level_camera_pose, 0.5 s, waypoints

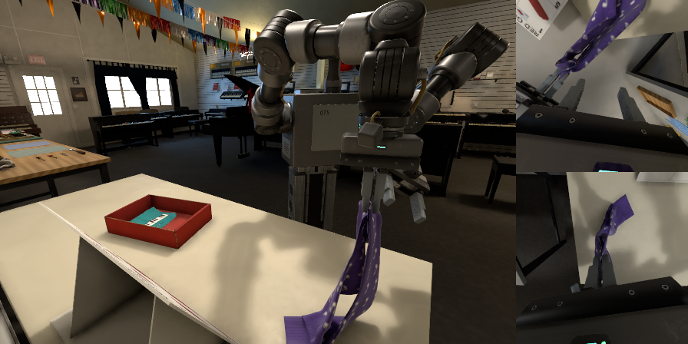R 192 184 380, 0 100 0, -93 0 36, 4. L 289 219 438, -34 34 -88, 86 50 -13, 60. Base. Camera 1254, -1 30 95, 100 2 0
R548546345500600500407500536004 L572555359466534412586550487060 B500500500

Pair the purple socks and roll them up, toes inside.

R548546345500600500407500537000 L556555366465534413594514468060
